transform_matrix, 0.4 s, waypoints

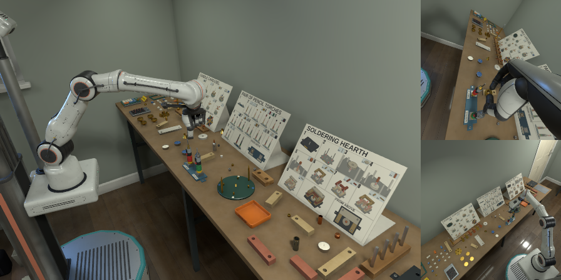R 649 -93 200, -4 0 -100, 23 97 -1, 6, tips 24 46 155, 25 83 157, 9 64 90, -14 61 79, -31 59 72. Base. Camera 410 -1286 827, 24 85 -48, 95 -30 -7
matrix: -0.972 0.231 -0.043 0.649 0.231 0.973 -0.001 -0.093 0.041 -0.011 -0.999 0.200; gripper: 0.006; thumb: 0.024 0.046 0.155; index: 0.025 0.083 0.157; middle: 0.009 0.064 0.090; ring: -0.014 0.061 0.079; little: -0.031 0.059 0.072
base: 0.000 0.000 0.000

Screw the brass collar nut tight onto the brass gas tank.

matrix: -0.998 0.011 -0.061 0.643 0.011 1.000 -0.004 -0.045 0.061 -0.005 -0.998 0.189; gripper: 0.000; thumb: 0.025 0.055 0.152; index: 0.026 0.075 0.153; little: -0.030 0.059 0.073
